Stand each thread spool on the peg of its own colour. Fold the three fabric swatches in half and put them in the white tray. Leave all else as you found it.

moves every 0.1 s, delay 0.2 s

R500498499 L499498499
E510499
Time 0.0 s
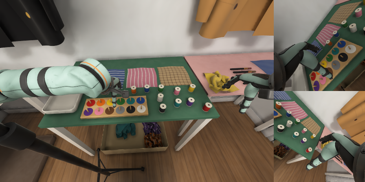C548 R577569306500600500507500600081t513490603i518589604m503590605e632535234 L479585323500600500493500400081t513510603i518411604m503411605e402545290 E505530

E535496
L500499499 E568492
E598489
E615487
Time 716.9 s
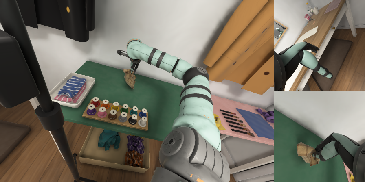C539 R518581402500600505542495591000t513524604i517535603m504534603e573539339 L365580260500600500589500454081t513510603i518411604m503411605e395547175 E445530

R499482505501498500500
R497484504501498500500
R494486503501498500500
R493489502501498500500
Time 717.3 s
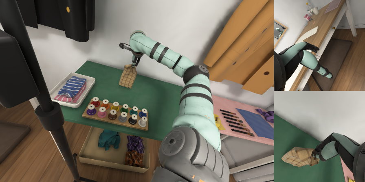C539 R518574405499600505539495592000t513524604i517535603m504534603e572539339 L365580260500600500589500454081t513510603i518411604m503411605e395547175 E445530

R493491501
R494492501501499500500
R495495500501498501500
R498496499
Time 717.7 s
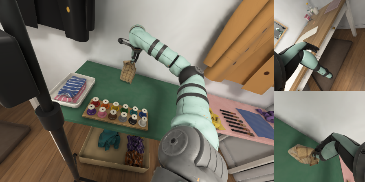C539 R514569407499600506537495593000t513524604i517535603m504534603e568542341 L365580260500600500589500454081t513510603i518411604m503411605e395547175 E445530

hold
hold
hold
hold
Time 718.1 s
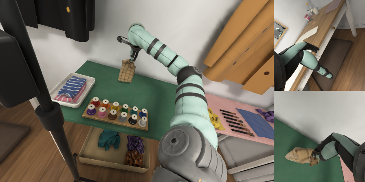C539 R513569407498600506535495593000t513524604i517535603m504534603e568542341 L365580259500600500589500454081t513510603i518411604m503411605e395547175 E445530

hold
hold
hold
hold
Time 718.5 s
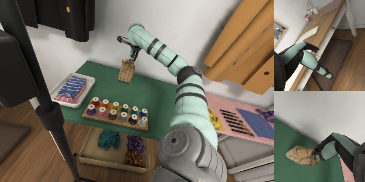C539 R513569407498600506535495593000t513524604i517535603m504534603e568542341 L365580260500600500589500454081t513510603i518411604m503411605e395547175 E445530

hold
hold
hold
hold
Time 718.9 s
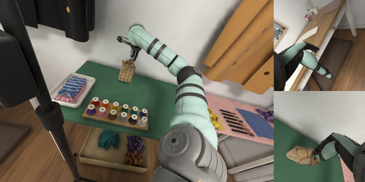C539 R513569407498600506535494593000t513524604i517535603m504534603e568542341 L365580260500600500589500454081t513510603i518411604m503411605e395547175 E445530

R499498499
R497498499
R495498499500499500500
R493498499501497501500
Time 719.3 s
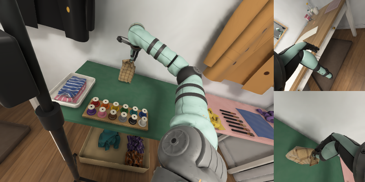C539 R513569407498600507535494593000t513524604i517535603m504534603e567543341 L365580259500600500589500454081t513510603i518411604m503411605e395547175 E445530

R490497499501496501500
R488497499501496502500
R485497499501496502500
R482496500501495502500
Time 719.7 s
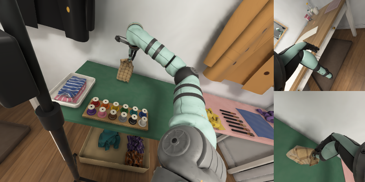C539 R509568408497600507531494595000t513524604i517535603m504534603e564544342 L365580259500600500589500454081t513510603i518411604m503411605e395547175 E445530

R479496500502494502500
R478496500502493503500
R478496501502493503500
R477496501502493503500
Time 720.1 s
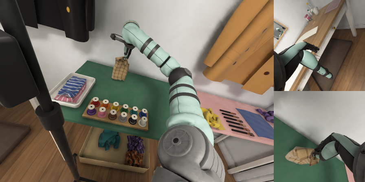C539 R500568408493599509523493597000t513524604i517535603m504534603e559548344 L365580260500600500589500454081t513510603i518411604m503411605e395547175 E445530

R477496500502494503500
R477496500502494503500
R477497500502495503500
R477497499502497504500
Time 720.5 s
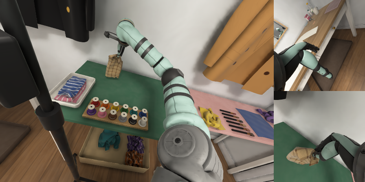C539 R489567409488599510514492599000t513524604i517535603m504534603e552551345 L365580259500600500589500454081t513510603i518411604m503411605e395547175 E445530

R477498498502498505500
R477498498502498504500
R477498498502498504500
R477498498502498504500
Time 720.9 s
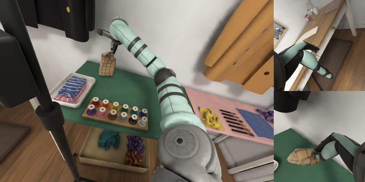C539 R479567410482598512510490599000t513524604i517535603m504534603e545553346 L365580259500600500589500454081t513510603i518411604m503411605e395547175 E445530

R477498498502498504500
R477498498502498504500
R477498497502498505500
R478498497502498505500
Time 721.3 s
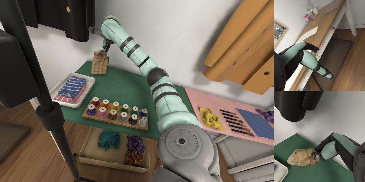C539 R469566410477596513508488599000t513524604i517535603m504534603e539554346 L365580259500600500589500454081t513510603i518411604m503411605e395547175 E445530

R478498498502498504500
R477498498502498504500
R477499498502498504500
R478498498502498504500
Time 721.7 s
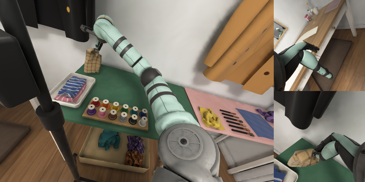C539 R457566409470594515505486599000t513524604i517535603m504534603e530556345 L365580259500600500589500454081t513510603i518411604m503411605e395547175 E445530

R480498498501498504500
R482498498501498504500
R484499498502498503500
R487498498502499503500
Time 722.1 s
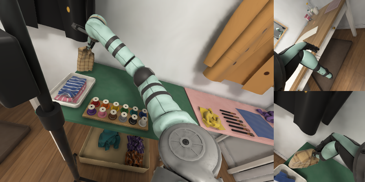C539 R447566409464592516503484599000t513524604i517535603m504534603e523556343 L365580259500600500589500454081t513510603i518411604m503411605e396547175 E445530

R490498498501499503500
R492498498
R495498498
R497498498
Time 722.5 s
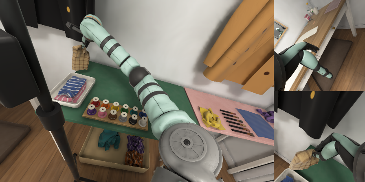C539 R441566409460590517502483598000t513524604i517535603m504534603e519556342 L365580259500600500589500454081t513510603i518411604m503411605e396547174 E445530

R499498499501500501500
hold
hold
hold
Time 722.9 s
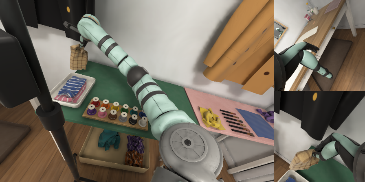C539 R439566409460590517502482598000t513524604i517535603m504534603e519556342 L365580259500600500589500454081t513510603i518411604m503411605e396547175 E445530

hold
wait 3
R502499498499501499500
R503499497499503499500
R504500497499505498500
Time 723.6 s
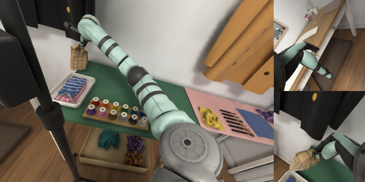C539 R440566409460590517502482598000t513524604i517535603m504534603e518556342 L365580259500600500589500454081t513510603i518411604m503411605e396547175 E445530

R505500497499505498500
R505501496499505498500
R506502496499506498500
R506501496499507497500
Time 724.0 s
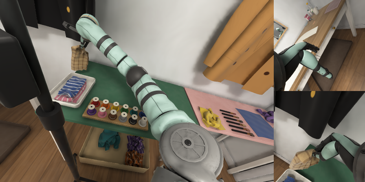C539 R441567408463591518508484598000t513524604i517535603m504534603e517556342 L365580259500600500589500454081t513510603i518411604m503411605e396547175 E445530

R506501496498506497500
R506502496498506498500
R507502496499507498500
R507501496499507497500
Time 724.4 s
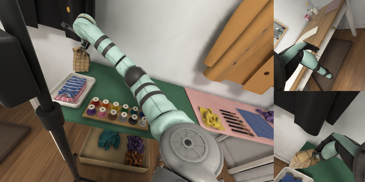C539 R444569407469593519517486598000t513524604i517535603m504534603e516556341 L365580259500600500589500454081t513510603i518411604m503411605e396547175 E445530

R506501496498506497500
R505501497499505498500
R504501497499505498500
R504500497499505498500
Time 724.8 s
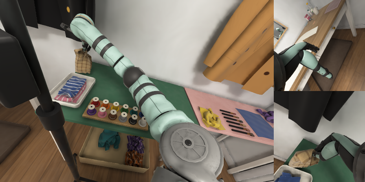C539 R446570406474594520525487596000t513524604i517535603m504534603e515557341 L365580259500600500589500454081t513510603i518411604m503411605e396547174 E445530

R503499497499504498500
R502499498
R502499498500501500500
hold
